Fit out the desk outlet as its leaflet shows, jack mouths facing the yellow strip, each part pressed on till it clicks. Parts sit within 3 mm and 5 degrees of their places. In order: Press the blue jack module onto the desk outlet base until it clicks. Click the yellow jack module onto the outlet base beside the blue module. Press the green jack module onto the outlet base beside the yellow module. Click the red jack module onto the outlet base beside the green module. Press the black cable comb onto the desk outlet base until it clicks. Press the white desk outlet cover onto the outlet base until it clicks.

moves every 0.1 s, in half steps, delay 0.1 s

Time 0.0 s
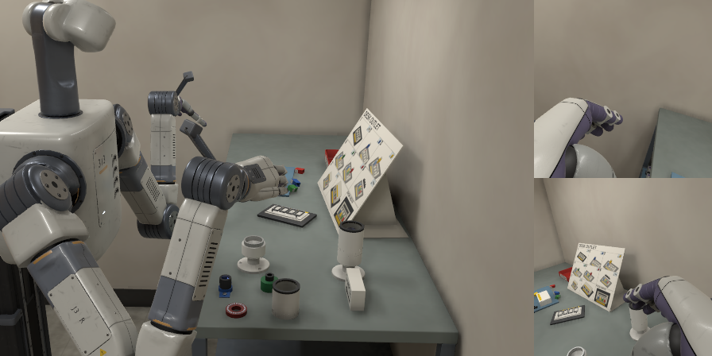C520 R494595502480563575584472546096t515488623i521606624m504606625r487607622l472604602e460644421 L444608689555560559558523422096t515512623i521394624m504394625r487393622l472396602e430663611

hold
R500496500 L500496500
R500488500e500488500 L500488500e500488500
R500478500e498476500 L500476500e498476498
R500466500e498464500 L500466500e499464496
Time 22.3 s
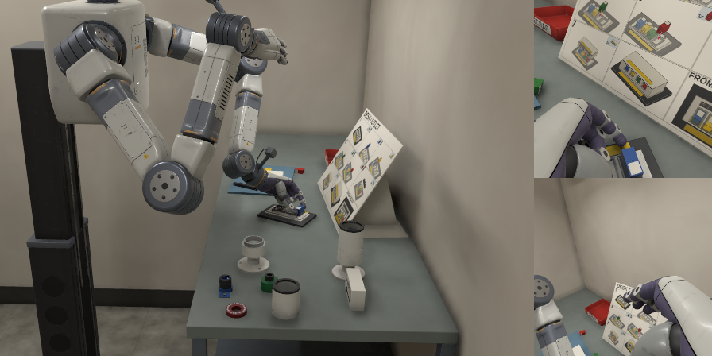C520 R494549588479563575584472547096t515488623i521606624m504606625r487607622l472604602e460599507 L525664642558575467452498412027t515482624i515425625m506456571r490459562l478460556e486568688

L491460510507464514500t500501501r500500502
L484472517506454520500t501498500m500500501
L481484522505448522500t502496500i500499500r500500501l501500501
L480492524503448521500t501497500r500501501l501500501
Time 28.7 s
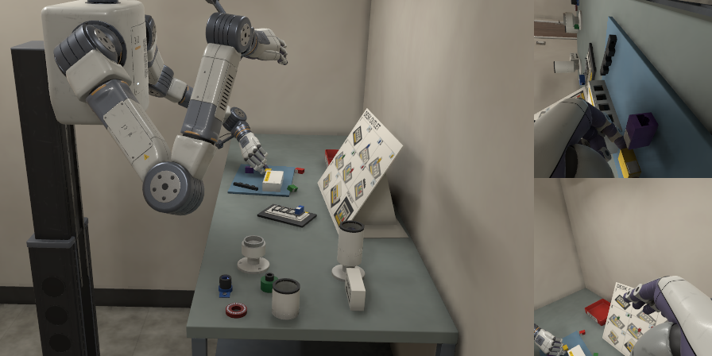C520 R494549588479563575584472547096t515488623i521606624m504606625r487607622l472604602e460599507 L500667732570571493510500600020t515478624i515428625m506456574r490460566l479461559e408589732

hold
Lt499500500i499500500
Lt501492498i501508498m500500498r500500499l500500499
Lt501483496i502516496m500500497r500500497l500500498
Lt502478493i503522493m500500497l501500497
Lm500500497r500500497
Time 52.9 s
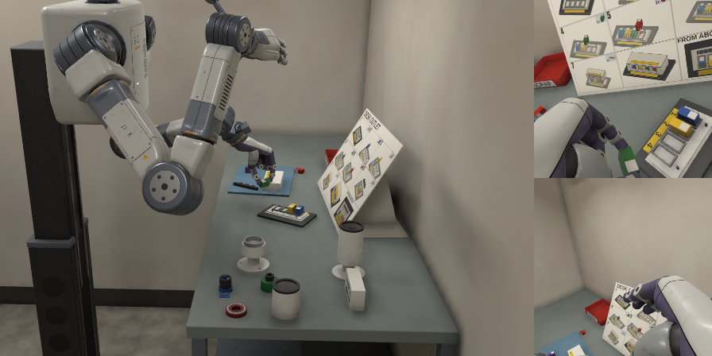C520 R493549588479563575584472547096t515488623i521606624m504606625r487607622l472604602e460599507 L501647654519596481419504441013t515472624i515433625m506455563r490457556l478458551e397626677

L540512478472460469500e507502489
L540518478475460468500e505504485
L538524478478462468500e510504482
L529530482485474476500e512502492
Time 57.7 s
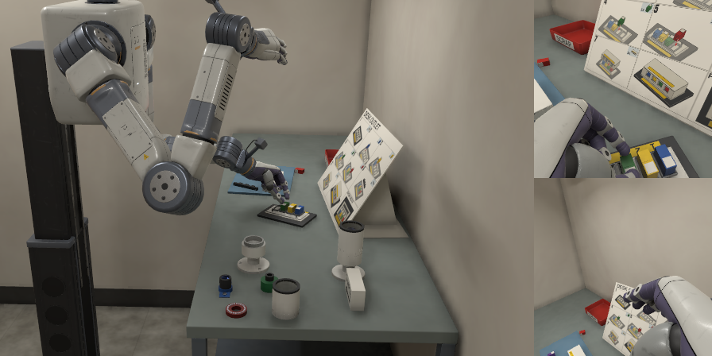C520 R493549588479563575584472547096t515488623i521606624m504606625r487607622l472604602e460599507 L515658647550583476453503412004t515467623i516439624m506457574r490460565l478461559e406626677

L502500498507502522500i500501501m500500501r500500501e542498505
L502500498507500522500t500497499i500504499m500500499e550494515
L502500500508500520500t501487496i502513495m500500497r500500498l500500498
L502500500507500516500t500496499i500504499m500500499r500501500l499500500
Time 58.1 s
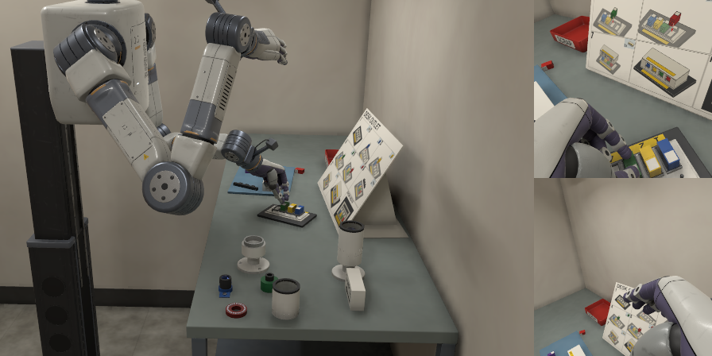C520 R493549588479563575584472547096t515488623i521606624m504606625r487607622l472604602e460599507 L515658647536591481452501412000t515465624i516443625m506457574r490459566l479461560e414626678

L502500498504500511500t501491497i502509497m500500498r500500498l500500498
Lt501493497i501508497m500500497r500500497l501500497
Lt501494498i501507498l501499497
Lt500506502i499493502m500500502r500500502l500500502
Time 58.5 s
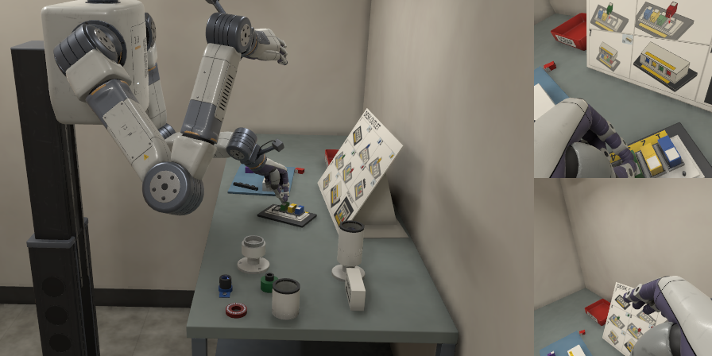C520 R494549588479563575584472547096t515488623i521606624m504606625r487607622l472604602e460599507 L515658647530594484452500412000t516459622i517448623m506457571r490460563l479461557e418626676

Lt499502502i499498502m500500504
Li500499502
Lt500498501
Lt500496501i500504500
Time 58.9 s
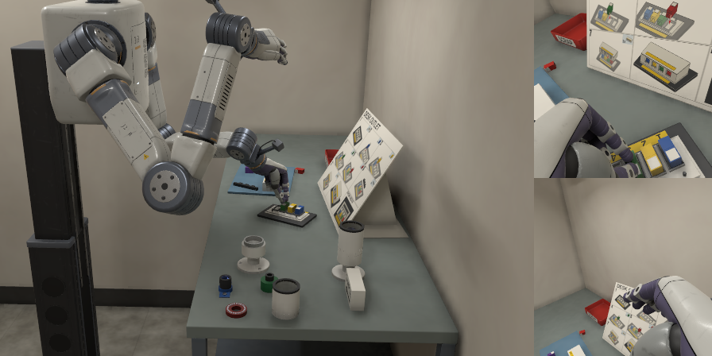C520 R494549588479563575584472547096t515488623i521606624m504606625r487607622l472604602e460599507 L515658647530594483452500412000t515462624i516446626m506457574r490460566l479461559e418626676

L500504500t500496500
L500512500t500497499i500504499
L500516500t501490496i502512496m500500498r500500499l500500499
L500522500m500500497r500500497l501500497
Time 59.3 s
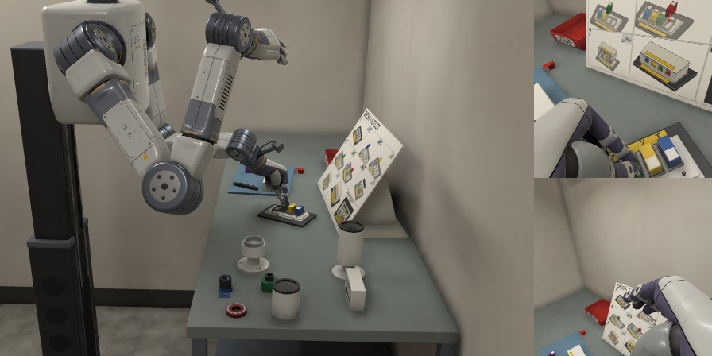C520 R493549588479563575584472547096t515488623i521606624m504606625r487607622l472604602e460599507 L515659647531594483452500412000t515460625i516448626m506457574r490460566l479461559e418626676

L500528502t502482493i504519492m500500497
L500534502t503476490i505523489m500500497r500500497
L502536502m500500497r500500497l500500498
L502536502t502477490m500500497l500500498
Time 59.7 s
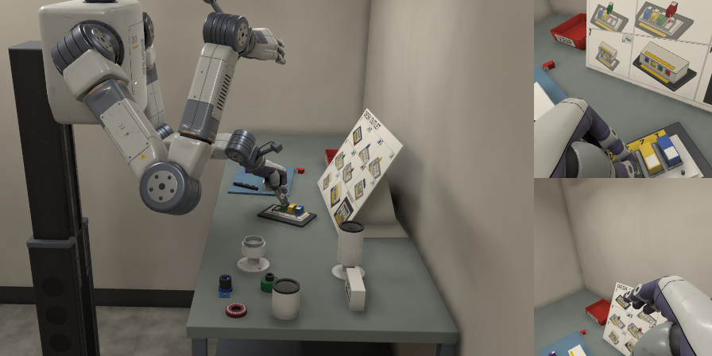C520 R492549588480563575584471547096t515488623i521606624m504606625r487607622l472604602e459599507 L515659647532593483452501412000t515459624i517450625m506456570r490460562l479461557e418626676

Lm500500497r500500497l500500498e501500504
Lm500500497r500500497l500499498
Lm500500497l500499498
L502538502m500500497r500499498l500499498
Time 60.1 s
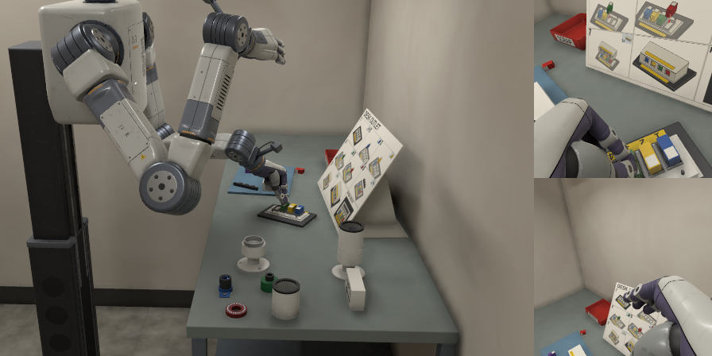C520 R492549588480563575584471547096t515488623i521606624m504606625r487607622l472604602e459599507 L515659647532593483452500412000t515459624i517450625m506456567r491460559l479460554e418626677

L502542502m500500497r499499498l500499498
L502544502m500499498
L503546503r499499499l500499499
Lm500499499l500499499
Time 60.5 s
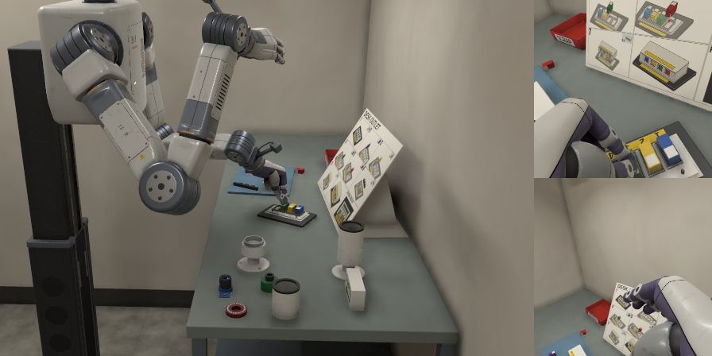C520 R492549588480563575584471547096t515488623i521606624m504606625r487607622l472604602e459599507 L515659646532593483452501412000t516458624i517449625m506456563r490459557l478459552e418626677

Lr500498499
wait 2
L503524505t502481492i504520491m500500501l500500501
L501504504t501492497i502509496m500501505r500502503l501502502
L502496502t499504500i499495500m500502508r500501505l501501505
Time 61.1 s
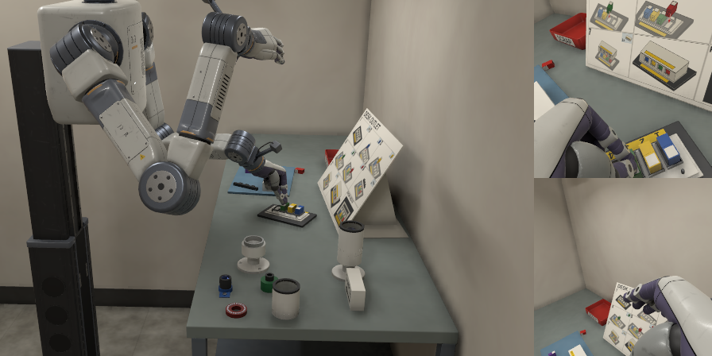C520 R492549588480563575584471547096t515488623i521606624m504606625r487607622l472604602e459599507 L515659647532593483452500412000t516458624i517450625m506455563r490457556l478458551e418626677

L502486502t499509501i499490500m500500506r500502506l501502504
L499468506m500500506l500501503
L498454516500500498500m500500505r500500502
L502462548499498496500t500514500i499486500m500501503r500500502l500500502e498492536
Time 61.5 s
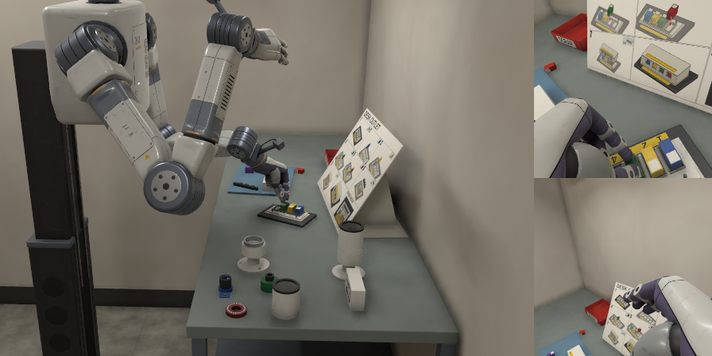C520 R494549588479563575584472547096t515488623i521606624m504606625r487607622l472604602e460599507 L515656647530594483452500412001t515465624i516442625m507456571r490459562l479460556e418626677

L507476579497496495500m500500502r500500502e489488557
L507488606r500500502e478482569
L507494623497498495500r500500502l500500502e471476573
L504498626497498493500e469472575
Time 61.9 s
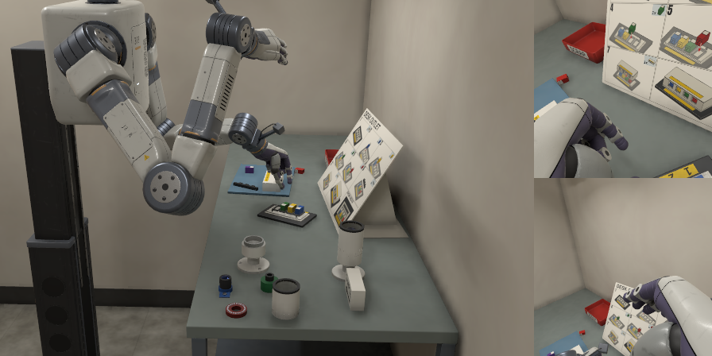C520 R494549588479563575584472547096t515488623i521606624m504606625r487607622l472604602e460599507 L517650662533593483453500412020t515478625i515429625m507457574r490459564l478460557e417624687

L505498624497496493500e471470571
L507498623497496495500l501500501e475468566
L509498625497496495500e476464562
L507498623499498494500e477464556
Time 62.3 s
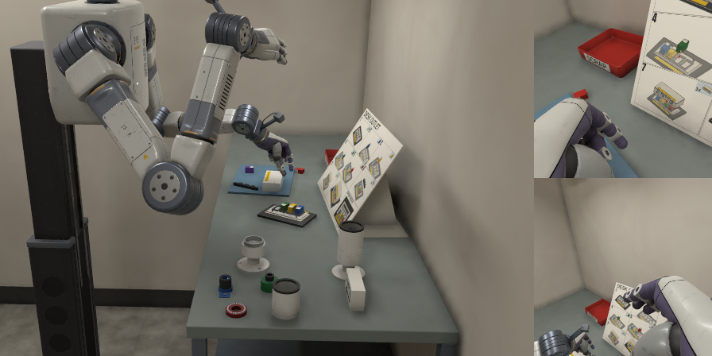C520 R493549588479563575584471547096t515488623i521606624m504606625r487607622l472604602e460599507 L518649689537591481455500411022t515479624i515428625m507456575r490459565l478460559e411617702

L505500624499496494500e480462553
L505498624497496493500
L505498624497496495500
L507498625499496496500
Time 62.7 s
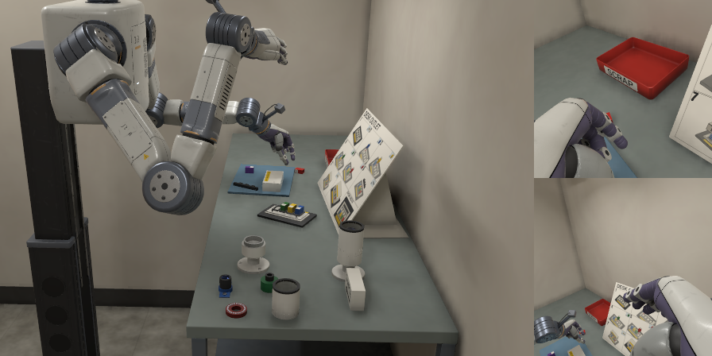C520 R494549588479563575584472547096t515488623i521606624m504606625r487607622l472604602e459599507 L520649715541589480457500410022t515479624i515428625m507456575r490459566l479460560e407609714

L508500617499498496500e501464539
L508510600499498496500e507472530
L509518580499498496500e513484517
L508528547e514500501
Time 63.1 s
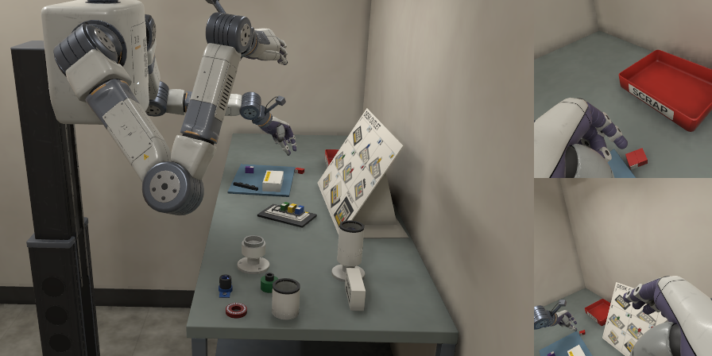C520 R494549588479563575584472547096t515488623i521606624m504606625r487607622l472604602e460599507 L523649739544587480459500409022t515479624i515428625m507456575r490459566l479460560e407602722

L510530519500498498500e514508493
L506524501
hold
hold
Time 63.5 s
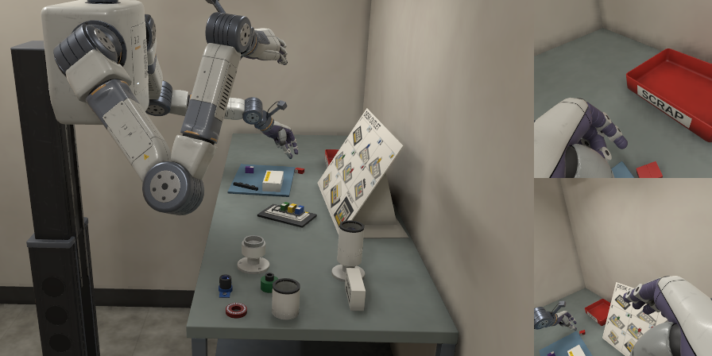C520 R494549588479563575584472547096t515488623i521606624m504606625r487607622l472604602e460599507 L524655746546587480460500409022t515479624i515428625m507456575r490459566l479460560e410603722

hold
L507518497
L516536493500500502500
L520546492
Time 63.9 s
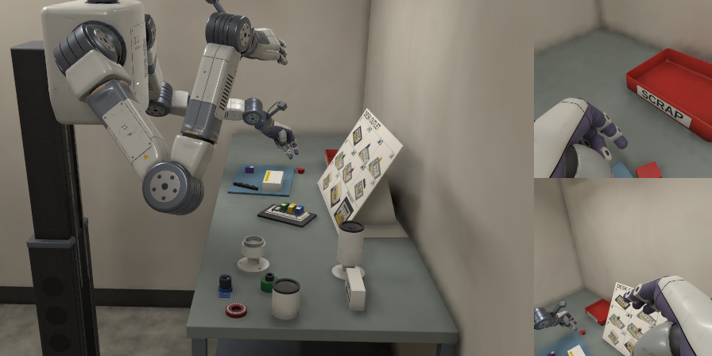C520 R493549588479563575584472547096t515488623i521606624m504606625r487607622l472604602e460599507 L525656745546587480460500408022t515479624i515428625m507456575r490459566l479460560e411603721

L520540494500502502500
L514534493
L509526496t500495500i500505500
L507524495t501494499i501505499m500500499
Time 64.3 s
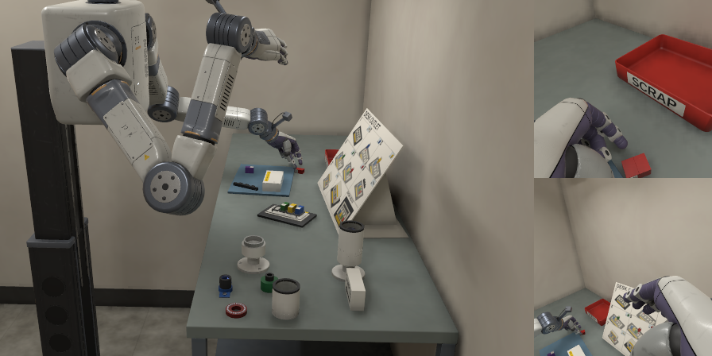C520 R494549588479563575584472547096t515488623i521606624m504606625r487607622l472604602e460599507 L529665744544587479459499409022t515479624i515428625m507456575r490459566l479460560e416606717

L507520497t500496500i500504500m499500500
L505512497t501493499i501506499m500500499l500500499
Lt500500501i500500501m500500501l500501500
Lt500493499i500507499m500500499l500500499
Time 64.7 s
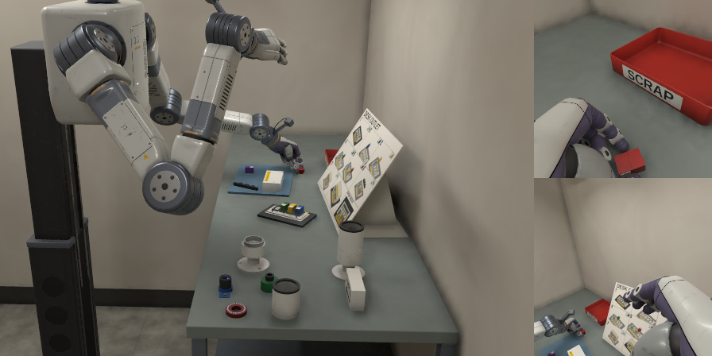C520 R494549588479563575584472547096t515488623i521606624m504606625r487607622l472604602e460599507 L530669743544587479459499409014t515473624i516433625m506457574r490459566l479460559e419608715

Lt500488497i501511497m500500497r500500497l500500497
Lt501481494i502519494l501500497
Lt501485496i502514496m500500497r500500497l501499497
Lt501490497i502510497m500500497r500500497l501499498
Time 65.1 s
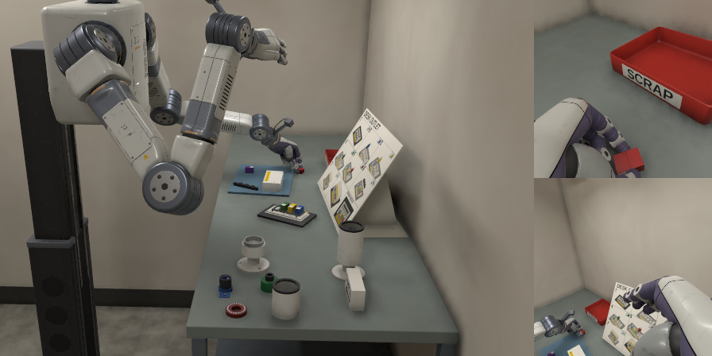C520 R493549588479563575584472547096t515488623i521606624m504606625r487607622l472604602e460599507 L530669743544587479459499409007t516468623i516437624m506456572r490459563l479461557e419608715

Lt501489497i502511497m500500497l500500498
Lm500500497r500500497l500500498
Li501512496m500500497r500500497l500500498
Lt501487496i502514496m500500497l500499498
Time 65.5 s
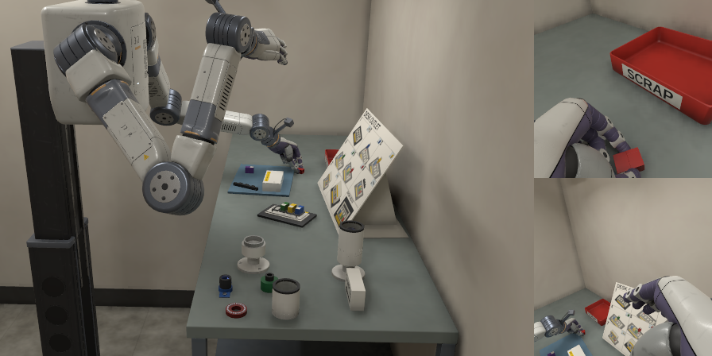C520 R494549588479563575584472547096t515488623i521606624m504606625r487607622l472604602e460599507 L530669743544587479459499409007t516468624i516437625m506456568r490459560l479460554e418608715

Lt501486496m500500497r500499497l500499498
L500498500i502515495m500500497l500499498
L498482500500498500500t501485496m500499498
L495462497500494500500t501484495m500499498r499499499l500499499
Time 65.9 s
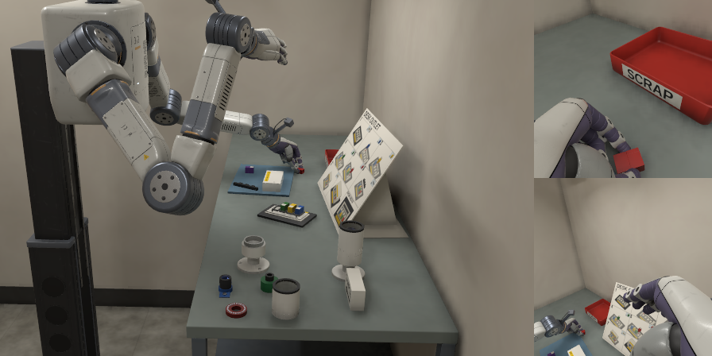C520 R494549588479563575584472547096t515488623i521606624m504606625r487607622l472604602e460599507 L530669743544587479459499409006t516468624i516438625m507456564r490459557l478459552e418608715

L480448489500486500500i503515495m500499499
L464446479502476500500i503516494r500498499e461510491
L451458470502470500500t502482494i503517494e458518478
L451476470502470498500t503480493i503519493
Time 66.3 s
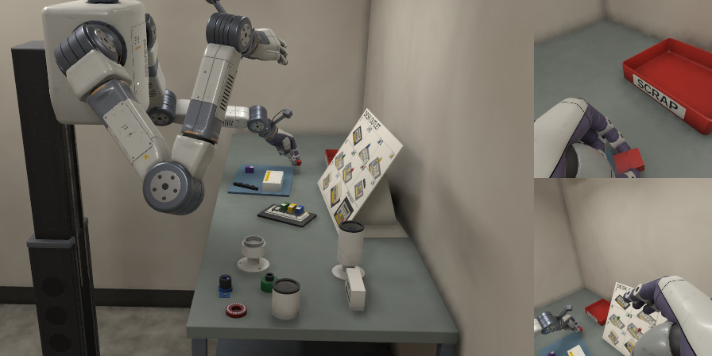C520 R494549588479563575584472547096t515488623i521606624m504606625r487607622l472604602e460599507 L526659741546587484468500405007t515468624i516438625m507455563r490458556l478458551e413609714

L466500480500480498500t503479492i503520492
L484518490500490500500
L494518499
hold
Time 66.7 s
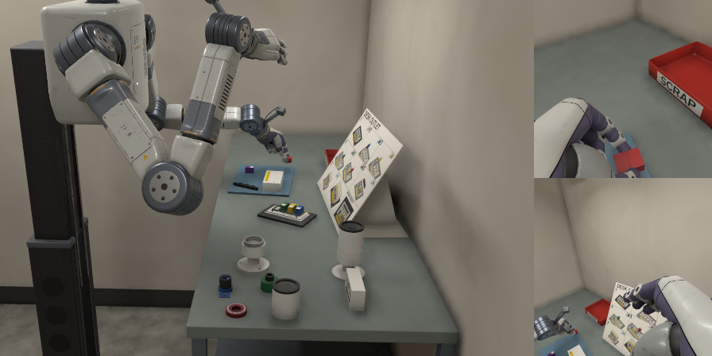C520 R493549588479563575584472547096t515488623i521606624m504606625r487607622l472604602e460599507 L518657737549587492483501401006t516468624i516438625m507455563r490457556l478458551e407613709

L500502500
hold
L500502498500498500500
L500516498
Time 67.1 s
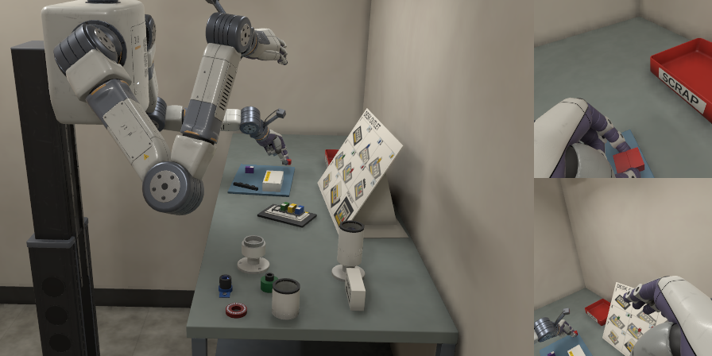C520 R494549588479563575584472547096t515488623i521606624m504606625r487607622l472604602e460599507 L518659737548587492483501401006t516468624i516438625m507455563r490457556l478458551e407613709

L502528498
L502530498
L500526498500498500500
L498520500
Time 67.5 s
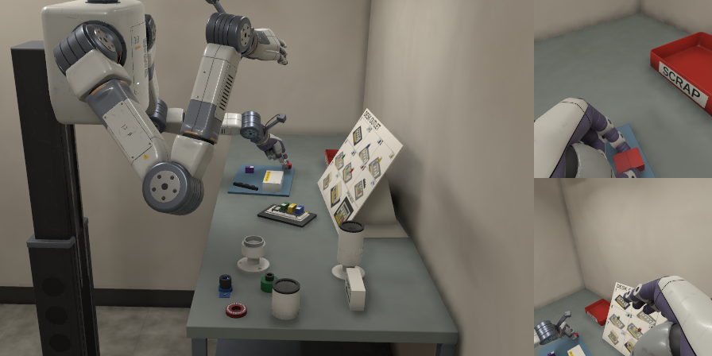C520 R494549588479563575584472547096t515488623i521606624m504606625r487607622l472604602e460599507 L518663737548587493484500401006t516468624i516438625m507455563r490457556l478458551e408615706

L500514500
L500508500
L500504500
hold
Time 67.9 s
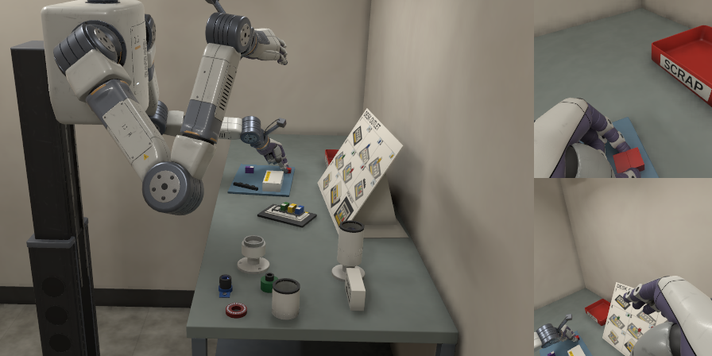C520 R494549588479563575584472547096t515488623i521606624m504606625r487607622l472604602e460599507 L518667737548587493485501401006t516468624i516438625m507455563r490457556l478458551e409616705

hold
Lt501490497i501510497
Lt499500500i500501500
Lt500502500i500498500
Lt500504500i500496500
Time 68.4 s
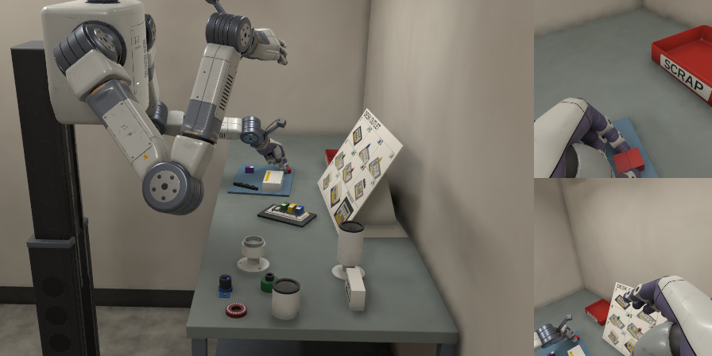C520 R494549588479563575584472547096t515488623i521606624m504606625r487607622l472604602e460599507 L518667737548587493485501401008t516469624i516437625m507455563r490457556l478458551e409616705

Lt500507500i500494500m500500502r500501502l500501501
Lt500507500i500494500m500501507r500504504l501503503
Lt499506500i499497500m500502507r500501505l500501504
Lt499505500m500501507r500501503l500501503
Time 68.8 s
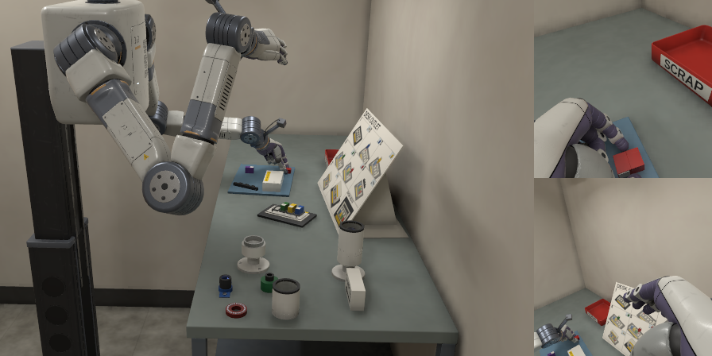C520 R494549588479563575584472547096t515488623i521606624m504606625r487607622l472604602e460599507 L518667737548587493485501401017t516475624i516430625m507456567r490459558l478460553e409616705

Lt499503501m500500505r499499505l501501506
Lm500500502
L500486500501506504500t500495500i501505499m500500502r500501504
L502466498503514513500t499499500i500500501m500500502r500500502e501476539
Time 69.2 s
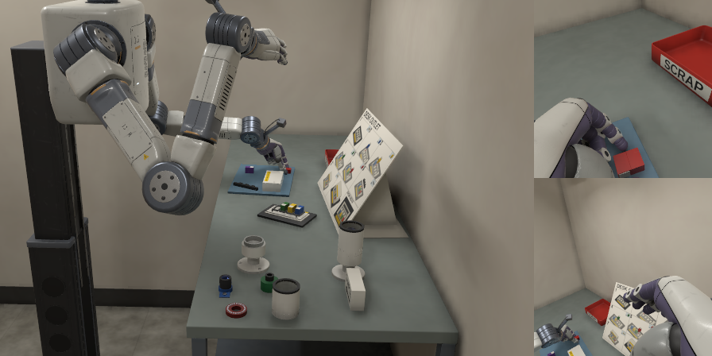C520 R494549588479563575584472547096t515488623i521606624m504606625r487607622l472604602e460599507 L518666737548587493485500401019t515478624i515430625m507457572r490459564l479461559e409616705

L505454497505526522500t500506500i500493500
L506460493507536530500r500500501
L505472489510542535500
L505482487514544536500
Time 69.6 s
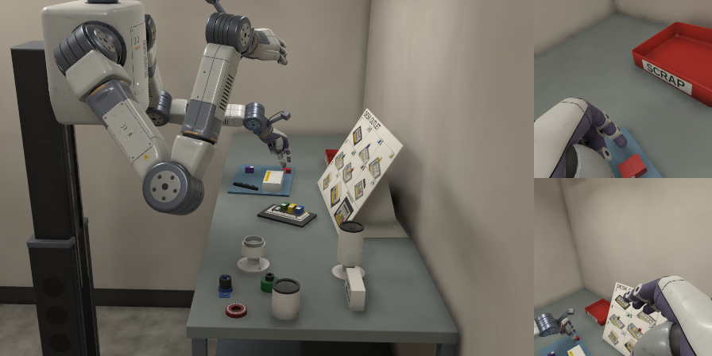C520 R493549588479563575584472547096t515488623i521606624m504606625r487607622l472604602e460599507 L518658735530595490465501406026t515482624i515425625m507457574r490459566l479461559e410609715

L505488487517544533500
L504490484520544531500
L502490484522544532500
L504490482526544530500
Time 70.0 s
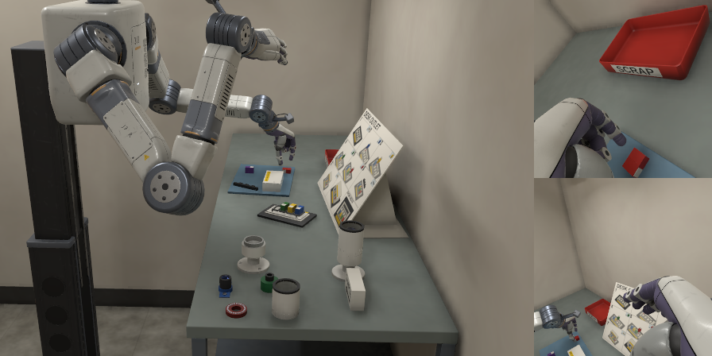C520 R494549588479563575584472547096t515488623i521606624m504606625r487607622l472604602e460599507 L518656732504600498436501423028t515483624i515424625m507457574r490459566l479461559e416601722

L504492482527544527500
L502492482530544523500
L500492482530542521500
L499494479532542520500
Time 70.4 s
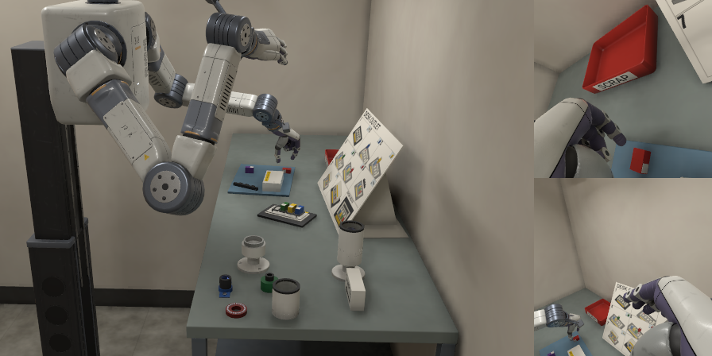C520 R494549588479563575584472547096t515488623i521606624m504606625r487607622l472604602e460599507 L518654730488597521415501447028t515483624i515424625m507457574r490459566l479461559e421597726

L498494481533544516500
L498494481536544512500
L498494481537544510500
L496496481537542508500e497482512
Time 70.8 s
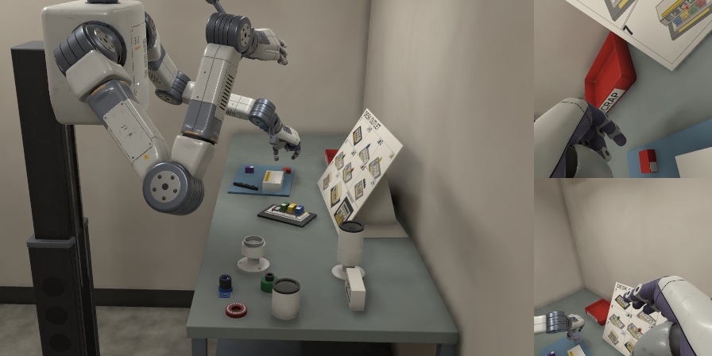C520 R494549588479563575584472547096t515488623i521606624m504606625r487607622l472604602e460599507 L517652727489587549403501477028t515483624i515424625m507457574r490459566l479461559e423594727

L493500484538542505500e491482512
L495506487537544500500
L495516495531538501500
L497528503521526499500
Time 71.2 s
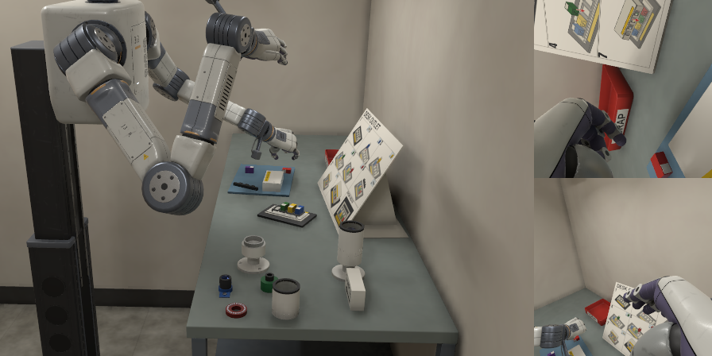C520 R494549588479563575584472547096t515488623i521606624m504606625r487607622l472604602e459599507 L517652724506570571400500508028t515483624i515424625m507457574r490459566l479461559e421591730

L500526508511512498500
L501516504
L500504502
L498500500500500500500
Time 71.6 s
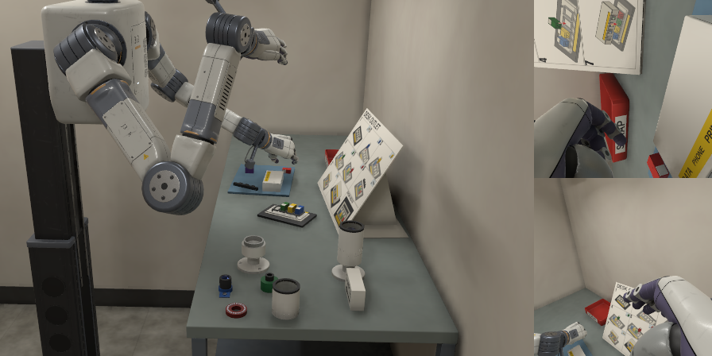C520 R494549588479563575584472547096t515488623i521606624m504606625r487607622l472604602e459599507 L517656726513564575401500517028t515483624i515424625m507457574r490459566l479461559e419592729

hold
L501508506
L504522517
L505532524
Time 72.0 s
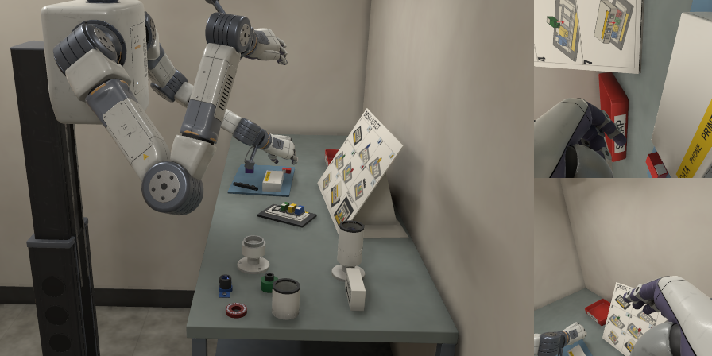C520 R493549588479563575584472547096t515488623i521606624m504606625r487607622l472604602e459599507 L517657727513564576401500517028t515483624i515424625m507457574r490459566l479461559e419592729

L504534526
L503530523
L502524519
L501518515t500497500i500501500
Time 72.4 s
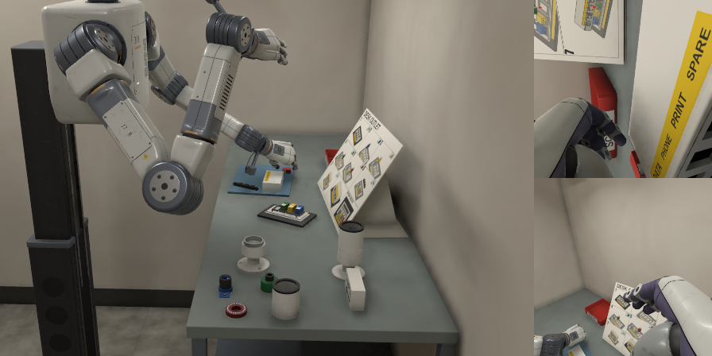C520 R494549588479563575584472547096t515488623i521606624m504606625r487607622l472604602e459599507 L518664732513564576401500517028t515483624i515424625m507457574r490459566l479461559e420594728

L501516513500498498500t501490498i501508499m500500498r500500499l500499499
L502512511t500497500i500502500m499500500r500501500l500499500
L501508504500500500500t500490499i501509499m500500498r500500499l500500499
Lt499503501i499498501m500500501r500500501l500500501
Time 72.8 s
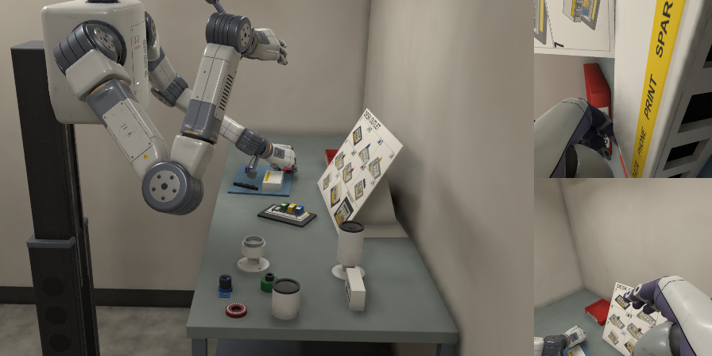C520 R494549588479563575584472547096t515488623i521606624m504606625r487607622l472604602e459599507 L518667734513564576401501516020t516478624i515428625m506457573r490460565l479460559e420595727

Lt500493499i500507499m500500499r500500499l500500499
Lt501487497i501514497m500500497r500500497l500500497
Lt502478494i503522494r500500497l501500497
Lm500500497r500500497
